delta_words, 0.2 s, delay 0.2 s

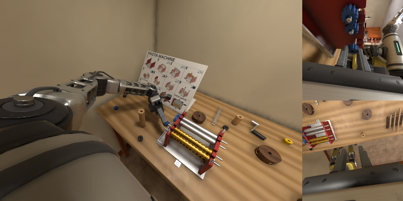R 371 56 24, 0 100 0, 77 0 -64, 31. L 64 387 281, 32 17 -93, -20 -95 -24, 23. Base. Head 40 42. Camera 1322, 0 67 74, 100 0 0

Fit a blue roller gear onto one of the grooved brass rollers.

R right 1 near 1 L right 3 up 4 near 2 tipaway 0 close 23 B500500500
